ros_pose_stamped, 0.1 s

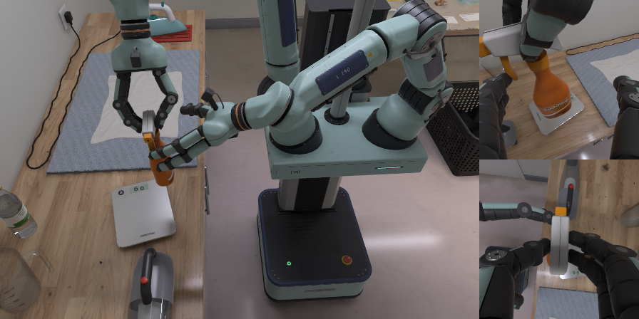R 335 -571 403, 44 2 -90, 6 -100 0, 18, tips 0 -21 176, 15 20 178, -15 20 178. L 316 -523 340, -26 -84 -47, -96 29 0, 152, tips 0 92 177, 15 -80 182, -15 -91 178. Camera 978 -405 972, -67 4 -74, 6 100 0
right_pose: {position: {x: 0.3354, y: -0.5711, z: 0.4033}, orientation: {x: -0.974, y: -0.027, z: -0.226, w: 0.006}}
right_gripper: {position: 0.0181}
right_thumb: {thumb_x: 0.0000, thumb_y: -0.0209, thumb_z: 0.1761}
right_index: {index_x: 0.0152, index_y: 0.0197, index_z: 0.1778}
right_middle: {middle_x: -0.0152, middle_y: 0.0196, middle_z: 0.1780}
left_pose: {position: {x: 0.3159, y: -0.5233, z: 0.3405}, orientation: {x: 0.510, y: -0.688, z: 0.306, w: 0.415}}
left_gripper: {position: 0.1523}
left_thumb: {thumb_x: 0.0000, thumb_y: 0.0919, thumb_z: 0.1767}
left_index: {index_x: 0.0152, index_y: -0.0798, index_z: 0.1818}
left_middle: {middle_x: -0.0152, middle_y: -0.0906, middle_z: 0.1780}

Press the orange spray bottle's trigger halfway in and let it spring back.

right_pose: {position: {x: 0.3353, y: -0.5711, z: 0.4041}, orientation: {x: -0.974, y: -0.027, z: -0.225, w: 0.007}}
right_gripper: {position: 0.0034}
right_thumb: {thumb_x: 0.0000, thumb_y: -0.0007, thumb_z: 0.1679}
right_index: {index_x: 0.0152, index_y: 0.0034, index_z: 0.1720}
right_middle: {middle_x: -0.0152, middle_y: 0.0025, middle_z: 0.1714}
left_pose: {position: {x: 0.3353, y: -0.4998, z: 0.3532}, orientation: {x: 0.509, y: -0.689, z: 0.307, w: 0.414}}
left_thumb: {thumb_x: 0.0000, thumb_y: 0.0921, thumb_z: 0.1765}
left_index: {index_x: 0.0152, index_y: -0.0848, index_z: 0.1798}
